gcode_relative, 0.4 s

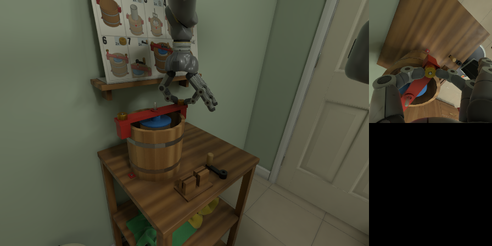R 587 153 222, -3 -3 -100, -75 -65 4, 22, tips 0 -24 157, 30 116 164, 0 21 159, -30 116 164. Base. Camera 56 491 438, 75 -51 -42, -54 -84 5

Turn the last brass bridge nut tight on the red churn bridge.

G91 G1 X0.4 Y-0.1 Z0.3 A0.0 B0.0 C-1.5 S6.8
M100 (thumb) 0.0 1.5 -0.2
M100 (index) 0.0 -8.7 5.8
M100 (middle) 0.0 -1.5 -0.1
M100 (ring) 0.0 -9.6 6.3
